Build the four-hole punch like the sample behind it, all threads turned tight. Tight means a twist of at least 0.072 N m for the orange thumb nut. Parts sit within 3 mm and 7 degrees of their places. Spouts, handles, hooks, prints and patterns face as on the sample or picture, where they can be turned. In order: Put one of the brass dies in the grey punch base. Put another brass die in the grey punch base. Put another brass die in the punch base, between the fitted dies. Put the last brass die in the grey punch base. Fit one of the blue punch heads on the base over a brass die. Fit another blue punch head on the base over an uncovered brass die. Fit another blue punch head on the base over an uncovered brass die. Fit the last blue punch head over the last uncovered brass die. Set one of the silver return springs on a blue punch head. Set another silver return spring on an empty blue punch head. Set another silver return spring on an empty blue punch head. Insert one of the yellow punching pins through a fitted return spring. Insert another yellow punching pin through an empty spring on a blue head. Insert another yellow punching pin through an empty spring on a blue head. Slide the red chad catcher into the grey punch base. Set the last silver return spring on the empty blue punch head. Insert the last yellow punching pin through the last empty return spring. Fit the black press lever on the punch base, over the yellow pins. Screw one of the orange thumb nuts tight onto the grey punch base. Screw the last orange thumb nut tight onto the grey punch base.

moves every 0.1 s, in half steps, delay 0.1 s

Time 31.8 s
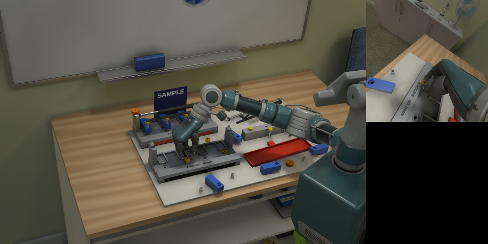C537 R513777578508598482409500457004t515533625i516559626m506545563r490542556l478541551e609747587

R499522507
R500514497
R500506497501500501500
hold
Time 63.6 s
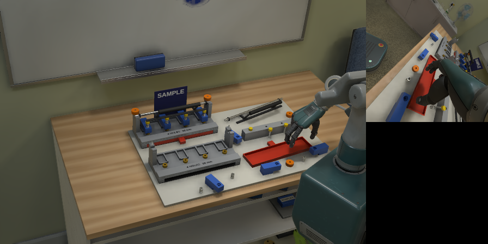C537 R617776602497600506410500457080t515499624i524594625m506594625r490540566l479539559e700708566

R587518518491498495500e511494485
R557520512494498495500
R528518505
R508514500
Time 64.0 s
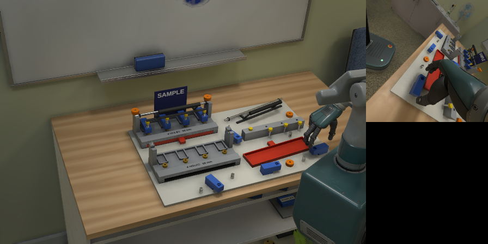C537 R633780606499600500410499456080t515499624i524594625m506594625r490540566l479539559e703705562

R501506499
hold
hold
R497500497
hold
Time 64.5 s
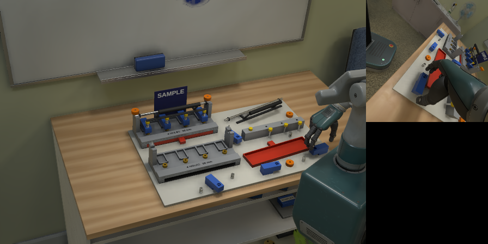C537 R634781606500600500410500455080t515499624i524594625m506594625r490540566l479539559e703705562

hold
hold
R498504496
R497512494500502500500
R498518496
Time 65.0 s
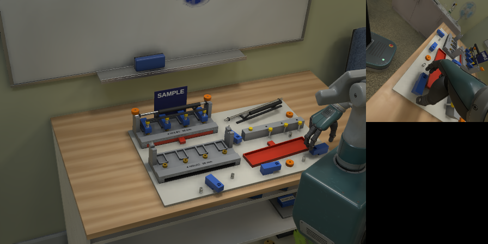C537 R633782605500600500410500455080t515499624i524594625m506594625r490540566l479539559e703705562

R498518496
R499516499
R499512499
R500506497
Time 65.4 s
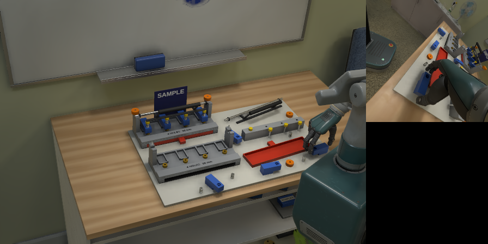C537 R633786605500600500410500456080t515499624i524594625m506594625r490540566l479539559e702706563

R500502497
hold
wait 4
R499496499
hold
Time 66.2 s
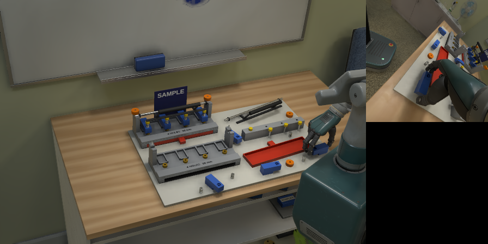C537 R633787605500600500410500456080t515499624i524594625m506594625r490540566l479539559e702706563

hold
hold
R500498497t500506500i500495500m500495500
R500496497
Rt500506500i500495500m500495500
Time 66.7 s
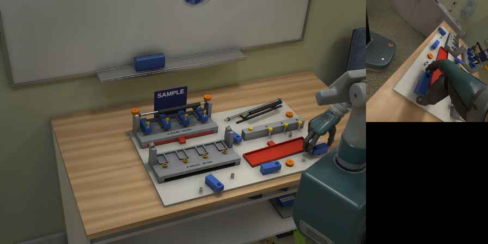C537 R633787605500600500410500456075t515502624i524592625m506592625r490540566l479539559e702706563

Rt500506500i500495500m500495500
Rt500506500i500495500m500495500
Rt500501500i500495500m500495500
Rt500501500i500499500m501500500
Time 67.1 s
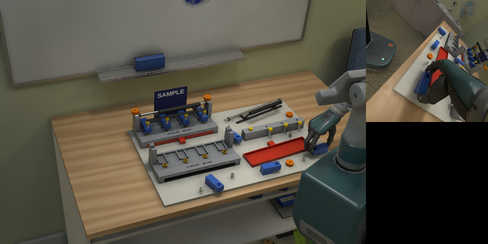C537 R633786605500600500410500456064t515506624i524586625m506586626r490540566l479539559e702706563

Rt500507500i500497500m500498499r500500499
Rt500514500i500495500m500496499r500500497l500500498
Rt501517499i499493500m500493499l501500497
Rr500500497
Rt501516499i499492500m500492499r500500497l501501497
R500496497t501515499i500491500r500500497
